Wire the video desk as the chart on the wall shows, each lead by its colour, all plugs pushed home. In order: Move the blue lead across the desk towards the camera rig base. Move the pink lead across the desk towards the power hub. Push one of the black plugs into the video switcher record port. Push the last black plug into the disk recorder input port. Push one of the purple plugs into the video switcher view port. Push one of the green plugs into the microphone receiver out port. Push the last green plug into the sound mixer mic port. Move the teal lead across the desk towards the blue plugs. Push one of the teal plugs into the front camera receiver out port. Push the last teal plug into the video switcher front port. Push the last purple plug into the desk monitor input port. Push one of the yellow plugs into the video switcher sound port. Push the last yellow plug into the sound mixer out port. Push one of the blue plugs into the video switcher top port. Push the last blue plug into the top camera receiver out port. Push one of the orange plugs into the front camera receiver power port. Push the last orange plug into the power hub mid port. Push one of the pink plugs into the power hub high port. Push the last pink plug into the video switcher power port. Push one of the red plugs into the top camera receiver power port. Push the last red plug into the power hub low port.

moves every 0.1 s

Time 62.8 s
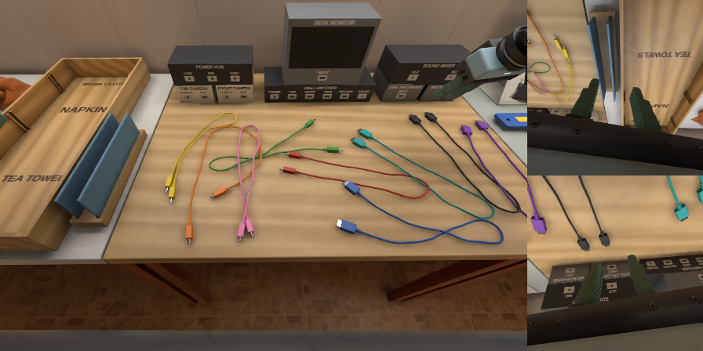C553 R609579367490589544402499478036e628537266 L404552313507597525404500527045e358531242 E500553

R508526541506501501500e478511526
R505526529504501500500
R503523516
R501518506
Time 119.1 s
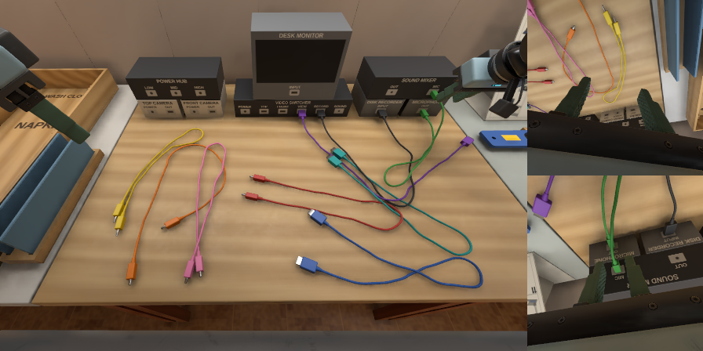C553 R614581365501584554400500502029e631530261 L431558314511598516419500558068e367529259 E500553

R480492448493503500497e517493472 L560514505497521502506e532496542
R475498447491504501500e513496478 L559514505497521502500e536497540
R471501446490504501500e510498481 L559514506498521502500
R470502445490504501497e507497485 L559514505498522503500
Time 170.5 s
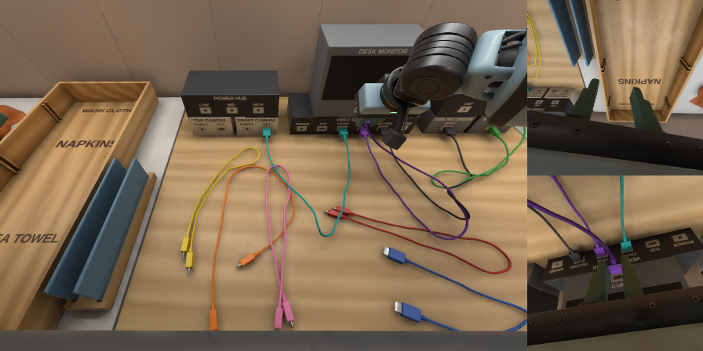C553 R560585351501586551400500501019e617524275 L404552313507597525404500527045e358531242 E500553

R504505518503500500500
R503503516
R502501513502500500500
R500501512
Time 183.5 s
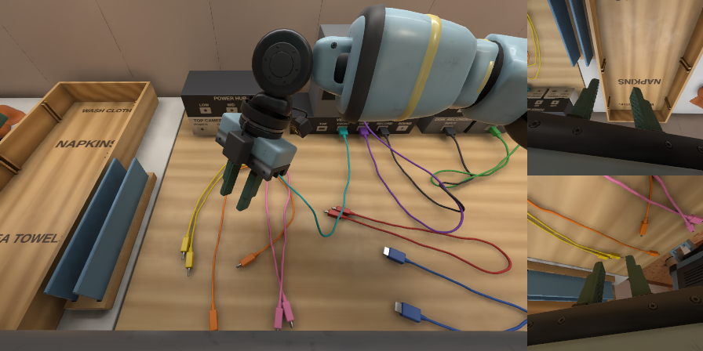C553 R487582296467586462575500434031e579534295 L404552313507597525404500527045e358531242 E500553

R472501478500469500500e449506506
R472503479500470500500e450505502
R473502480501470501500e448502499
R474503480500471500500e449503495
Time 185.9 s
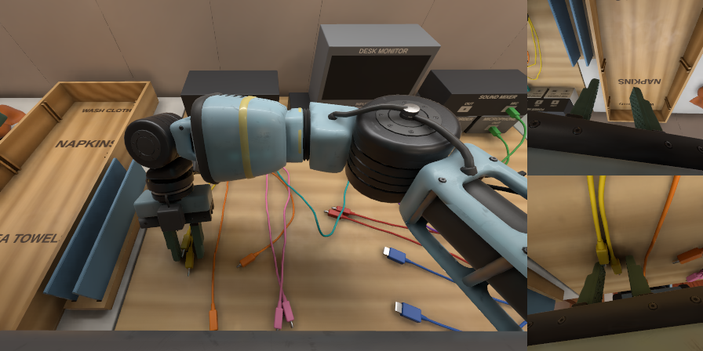C553 R467606282505587450599500510031e538548293 L404552313507597525404500527045e358531242 E500553

R500501500
hold
hold
R500500500500500500469
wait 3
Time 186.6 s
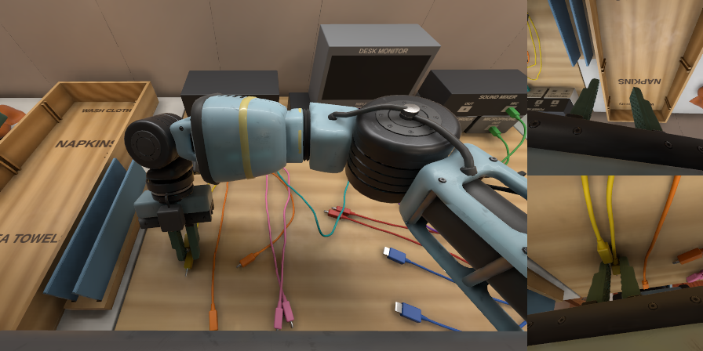C553 R467606282505587450599500511014e538548293 L404552313507597525404500527045e358531242 E500553

hold
hold
hold
hold
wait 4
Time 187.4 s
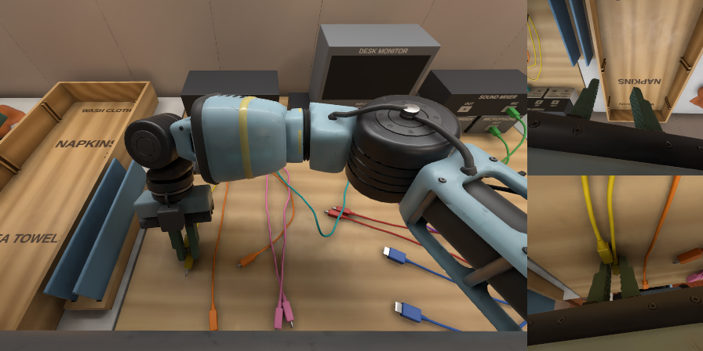C553 R467606282505587450599500510014e538548293 L404552313507597525404500527045e358531242 E500553

hold
hold
hold
hold
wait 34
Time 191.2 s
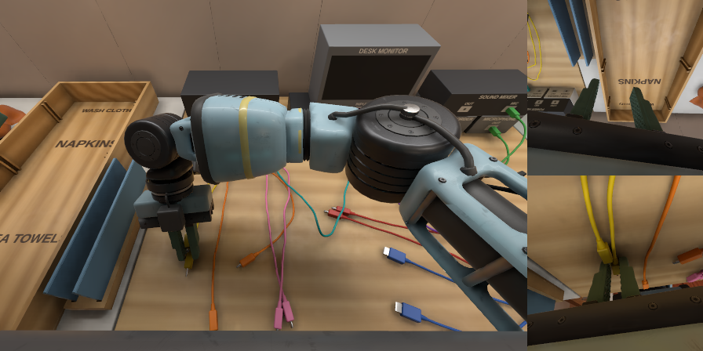C553 R467606282505587450599500510014e538548293 L404552313507597525404500527045e358531242 E500553

R500498500
R500489500
R500477500
R502463501500502500500e506480503
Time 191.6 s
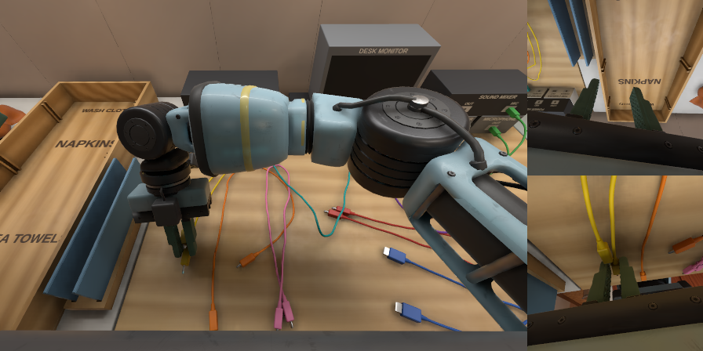C553 R467599282505587450599500510014e539546293 L404552313507597525404500527045e358531242 E500553

R507455503500505500500e515474504
R516461507500513500500e530478507
R525473510499520500500e542486509
R532486514499526500500e557492507
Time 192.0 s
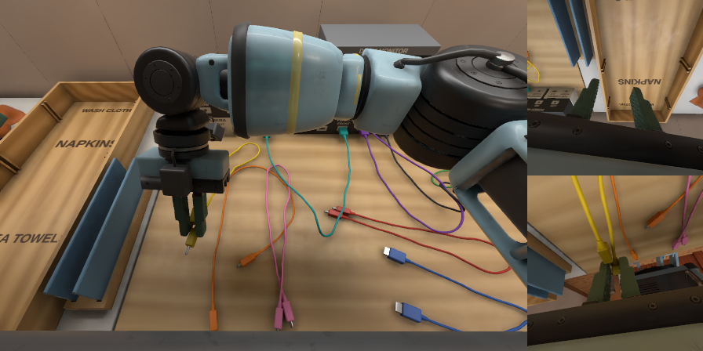C553 R475584285493587451599500487014e551536296 L404552313507597525404500528045e358530242 E500553

R537494517500530500500e564494503
R539499518500531500500e566496498
R539501517499531500500
R539500518499532500500
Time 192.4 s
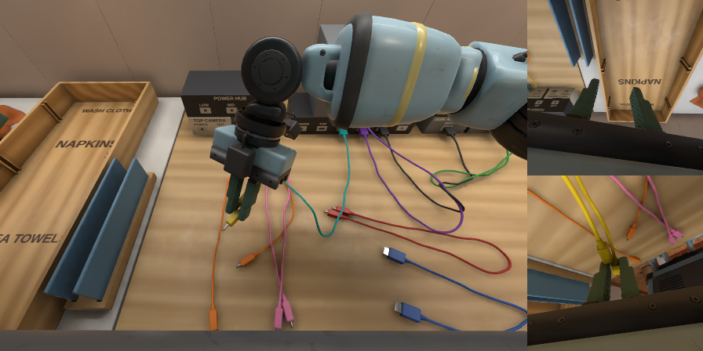C553 R492583292471587459582500442014e579535295 L404552313507597525404500528045e358531242 E500553

R539500519500532500500
R540500519500531499500e553493480
R540500519500531499500e551491476
R540500520500532500500e548493473
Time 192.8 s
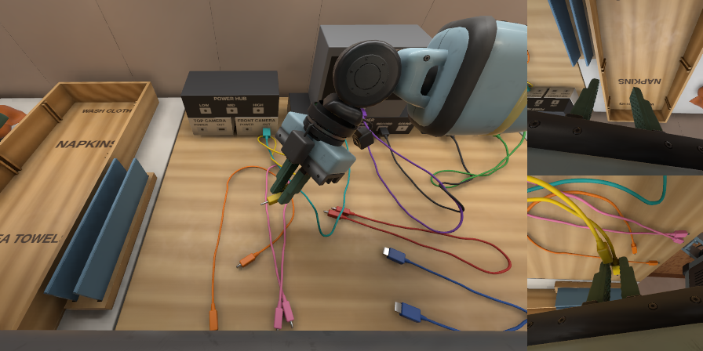C553 R510584301455587478545500411014e603533287 L404552313507597525404500528045e358531242 E500553

R541500520500531500500
R542500521500531500500
R542501520500531499500
R542500520500532499500
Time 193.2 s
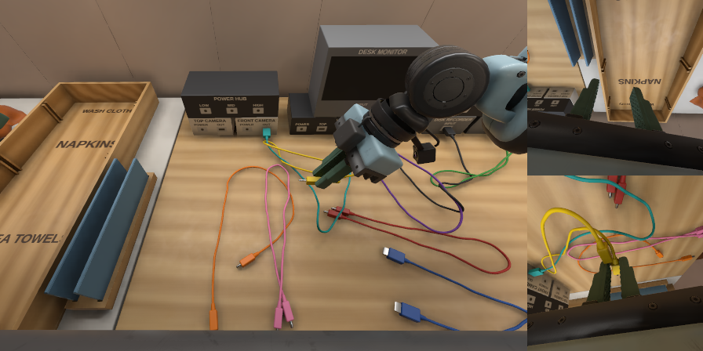C553 R526584308450587498505500400014e621532273 L404552313507597525404500528045e358531242 E500553

R542500520500532500500e528496468
R544500521500532500500e524495470
R544500520500532499500
R545500520500532499500
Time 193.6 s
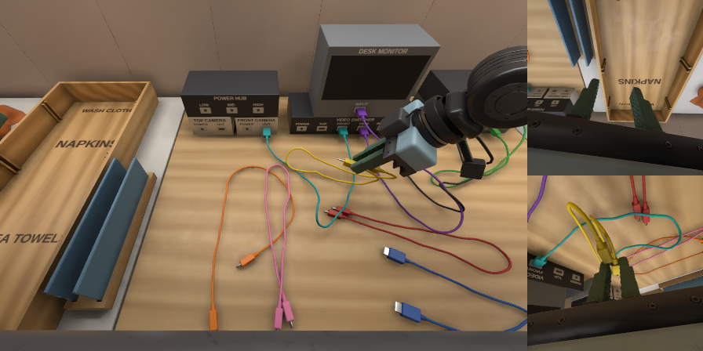C553 R547583318456587524452500412014e632531260 L404552313507597525404500528045e358531242 E500553

R545500519500531500500
R545500519500532500500
R546500519500532499500
R546500519500532499500e507499486
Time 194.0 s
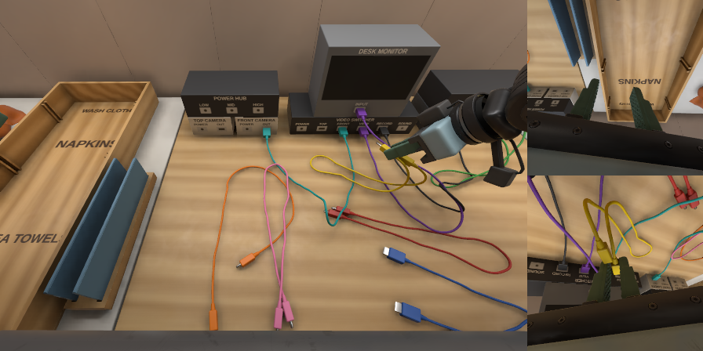C553 R568584326472587542417500444014e637533251 L404552313507597525404500527045e358531242 E500553

R546500519500532500500e505498489
R545501518500531500500
R544503518500530499500
R537511522500526499500
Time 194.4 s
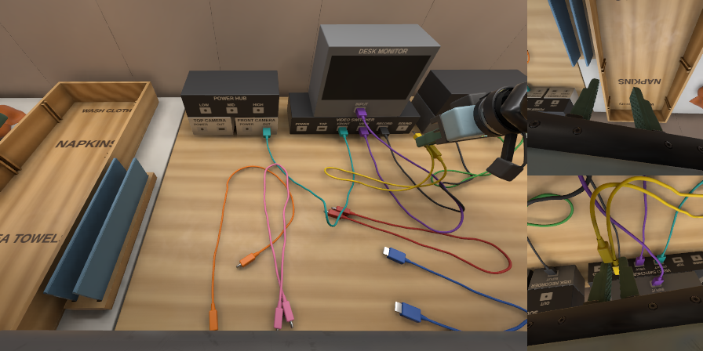C553 R587585334494587550401500488013e639533247 L404552313507597525404500527045e358531242 E500553

R527520525500519500500
R515527525500510500500
R505528523500504499500
R500525519e491503517
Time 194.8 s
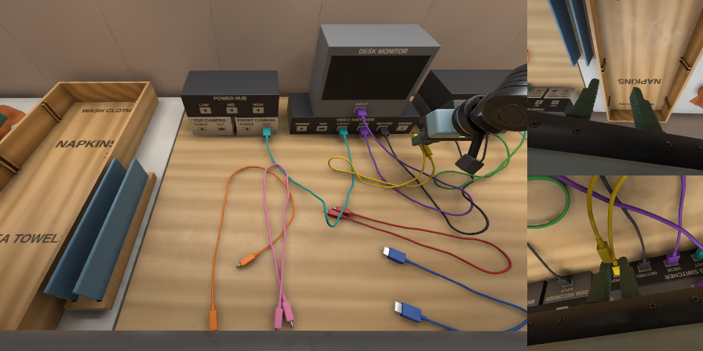C553 R593596344501587549400500502014e636535254 L404552313507597525404500527045e358531242 E500553

R499520515e493502512
R499511508
R499504502
hold
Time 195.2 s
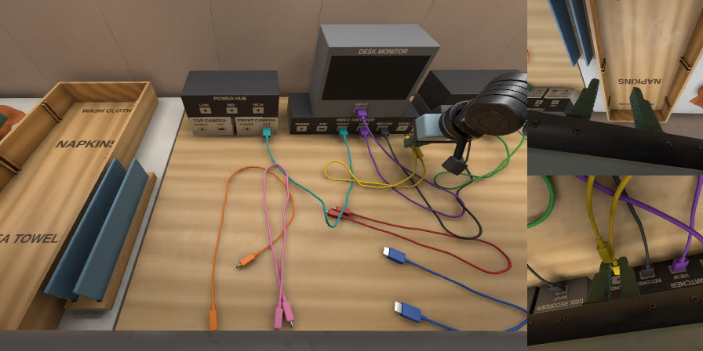C553 R593600348501587550400501502014e634536258 L404552313507597525404500527045e358531242 E500553

hold
R502502509501500500500
R504505518502500500500
R503506520
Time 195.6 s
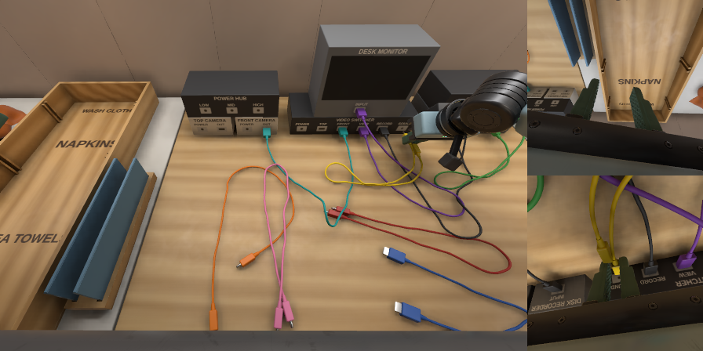C553 R594602352501586551400501502014e633537260 L404552313507597525404500527045e358531242 E500553

R502504517501500500500
R501501514
R501499514
R501499519
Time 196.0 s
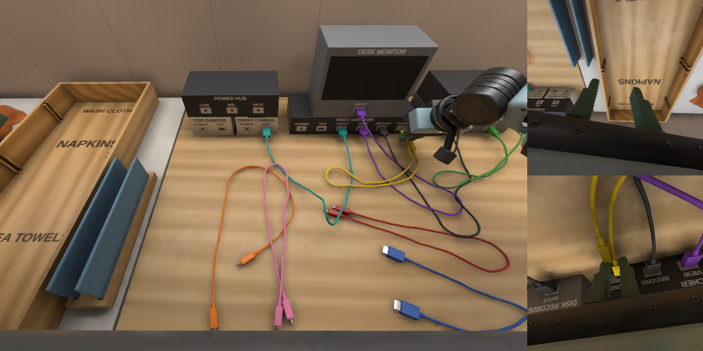C553 R594603356501588548400500501014e630538265 L404552313507596525404500527045e359531243 E500553

R502499524
R502497523
hold
hold
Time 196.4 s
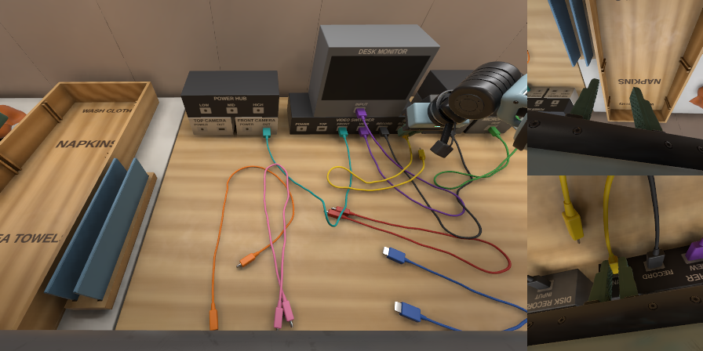C553 R595602360501587549400501501011e628538266 L404552313507596525404500527045e358531242 E500553

hold
hold
hold
hold
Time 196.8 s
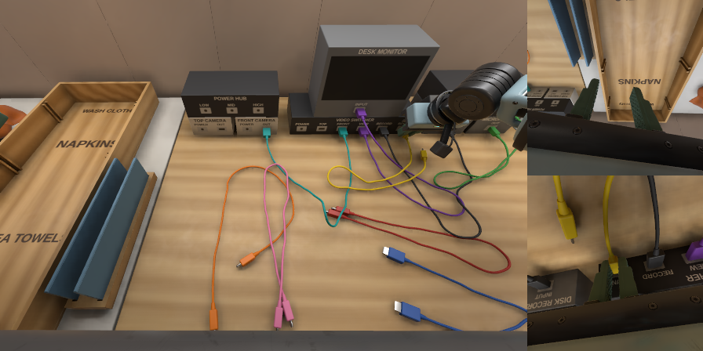C553 R595602360501587550400501502011e628538266 L404552313507596525404500527045e358531242 E500553

hold
hold
hold
R500499505
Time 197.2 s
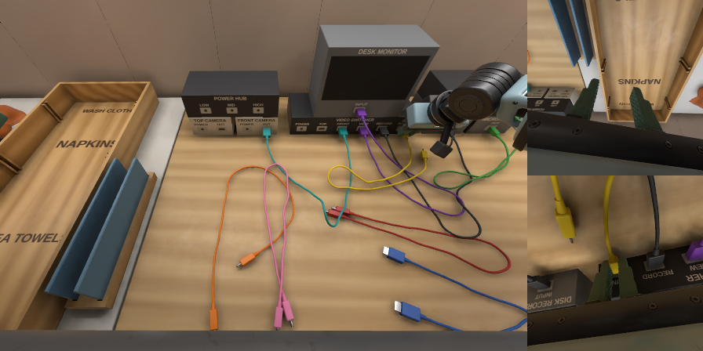C553 R595602360501587550400501502011e628538266 L404552313507596525404500527045e358531242 E500553

hold
R500499508e498497502
R500499512
R500499514
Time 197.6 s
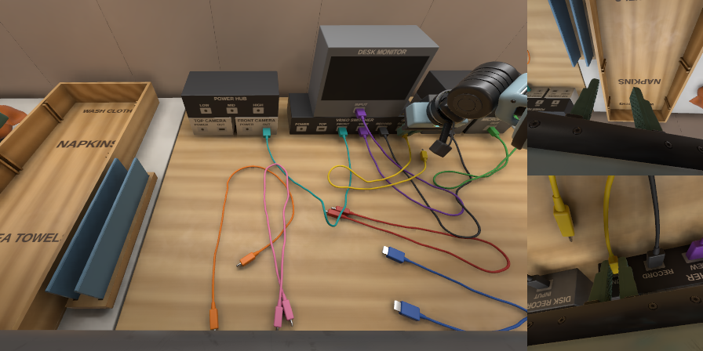C553 R595603361501587549400500501011e627537268 L404552313507596525404500527045e358531243 E500553

R500499513
hold
hold
hold
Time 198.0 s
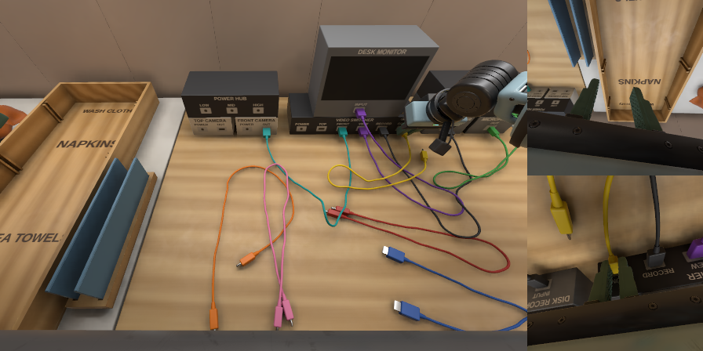C553 R595603362501587549400501501011e627537268 L404552313507596525404500527045e358531243 E500553

R500499511
hold
hold
hold
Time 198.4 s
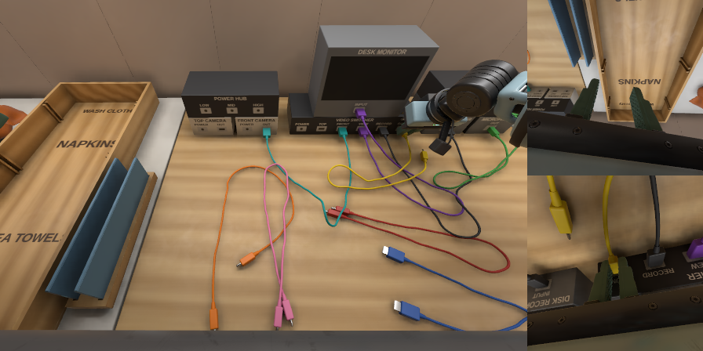C553 R595603362501587549400501501011e627537268 L404552313507596525404500527045e358531243 E500553

R500499506
R500499502
R499499500
R499499499
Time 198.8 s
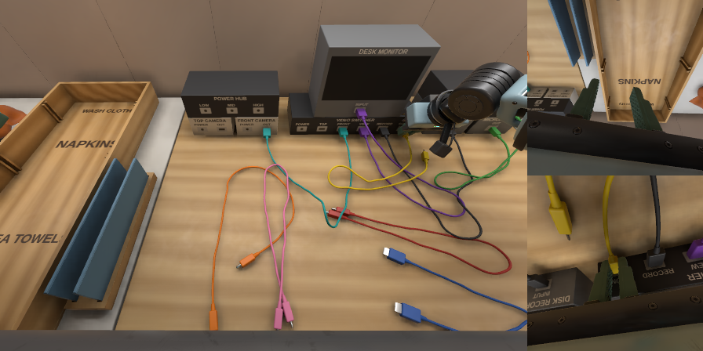C553 R595603361501586551400501502011e628537266 L404552313507597525404500527045e358531242 E500553

hold
hold
hold
R499499499501500501518
hold
